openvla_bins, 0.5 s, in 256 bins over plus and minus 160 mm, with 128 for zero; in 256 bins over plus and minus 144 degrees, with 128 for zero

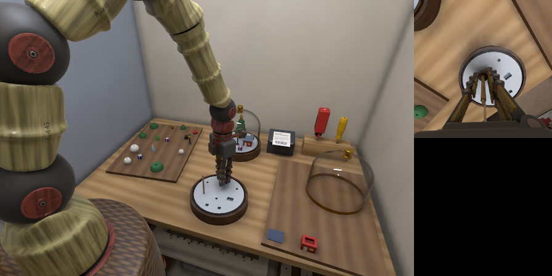R 56 146 857, 3 84 54, 51 45 -73, 23. Base. Camera 668, -3 -84 -54

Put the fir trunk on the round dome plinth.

129 133 132 128 128 128 26 128 128 128
